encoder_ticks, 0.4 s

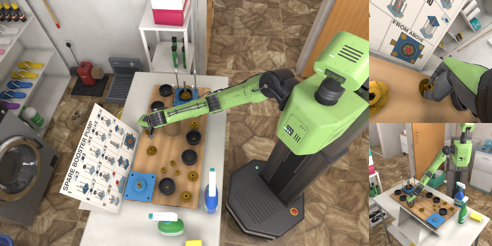R joints 21 36 79 -86 50, 509 -518 38, -14 -7 -99, 48 -88 0, 13, tips 15 27 124, 15 65 125, 6 43 74, -10 40 66. Torso joints 731. Base. Camera 649 209 1169, -24 -49 -84, -85 52 -7
2283,2460,2951,1070,2612,13,15,27,124,15,65,125,6,43,74,-10,40,66,731,0,0,2048

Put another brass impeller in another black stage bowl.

2283,2460,2951,1070,2612,0,16,36,122,17,57,123,6,43,71,-10,40,63,731,0,0,2048
